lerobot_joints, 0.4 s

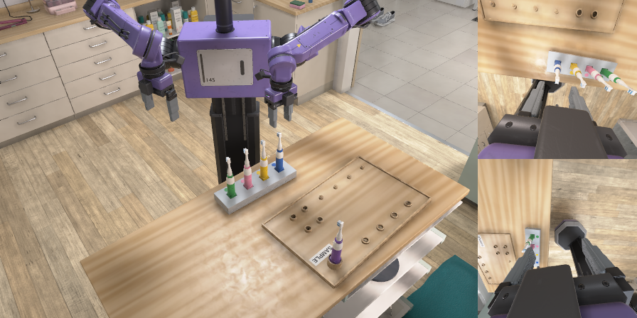R joints 152 29 46 94 108 104 -137, 475 -159 366, 0 0 -100, -57 -82 0, 94. L joints 159 48 39 129 -27 -88 119, 370 194 254, 0 0 -100, 60 -80 0, 50. Torso joints 786. Base. Camera 1432 151 1004, -75 -7 -65, -5 100 -5
{"right_j1.pos": 152.4, "right_j2.pos": 28.6, "right_j3.pos": 45.6, "right_j4.pos": 93.8, "right_j5.pos": 108.4, "right_j6.pos": 103.9, "right_j7.pos": -136.7, "right_grip.pos": 100, "left_j1.pos": 159.1, "left_j2.pos": 48.3, "left_j3.pos": 38.7, "left_j4.pos": 129.3, "left_j5.pos": -27.2, "left_j6.pos": -88.3, "left_j7.pos": 118.8, "left_grip.pos": 53, "t1.pos": 786.1, "forward.pos": 0.0, "left.pos": 0.0, "turn_left.pos": 0.0}

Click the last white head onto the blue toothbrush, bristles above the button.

{"right_j1.pos": 152.4, "right_j2.pos": 28.7, "right_j3.pos": 45.6, "right_j4.pos": 93.9, "right_j5.pos": 108.4, "right_j6.pos": 103.9, "right_j7.pos": -136.7, "right_grip.pos": 100, "left_j1.pos": 159.3, "left_j2.pos": 48.1, "left_j3.pos": 49.5, "left_j4.pos": 131.4, "left_j5.pos": -18.8, "left_j6.pos": -94.9, "left_j7.pos": 128.5, "left_grip.pos": 53, "t1.pos": 786.2, "forward.pos": 0.0, "left.pos": 0.0, "turn_left.pos": 0.0}
